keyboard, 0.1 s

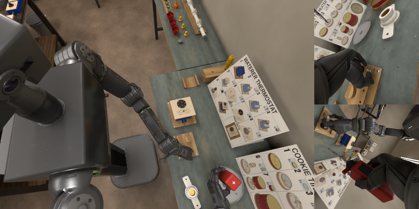R 213 662 -2, 66 26 71, -73 0 68, 35, tips 20 11 104, 17 61 106, 2 58 106, -10 56 102, -24 83 88. L 97 934 96, 5 99 12, -91 -1 41, 11, tips 14 -23 91, 15 -56 92, 5 -36 62, -8 -34 55, -18 -32 50. Base. Camera 953, -5 92 40, 100 6 0

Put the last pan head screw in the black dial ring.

R> x15 L> x1 thumb 0 -3 0 index 0 3 0
